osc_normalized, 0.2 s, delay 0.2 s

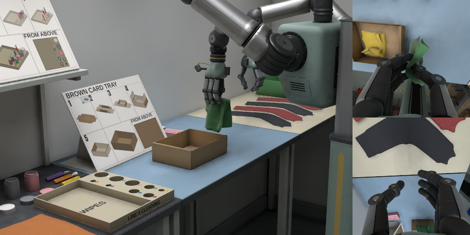R 550 -223 165, 0 0 -100, -98 -22 -1, 30, tips 0 -24 145, 23 23 147, 0 23 146, -23 23 147. L 412 150 184, -2 10 -99, 19 -98 -10, 1, tips 0 6 143, 23 -5 145, 0 -12 147, -23 -4 145. Base. Camera -1010 1658 646, 71 -65 -25, -68 -74 -1

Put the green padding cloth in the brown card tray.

[0.001, -0.002, -0.001, 0.000, 0.000, 0.000, 0.52, 0.000, 0.000, 0.000, 0.000, 0.000, 0.000, 0.000, 0.000, 0.000, 0.000, 0.000, 0.000, 0.002, -0.004, 0.000, 0.000, 0.000, 0.000, 1.00, 0.000, 0.000, 0.000, 0.000, 0.000, 0.000, 0.000, 0.000, 0.000, 0.000, 0.000, 0.000, 0.000, 0.000, 0.000]
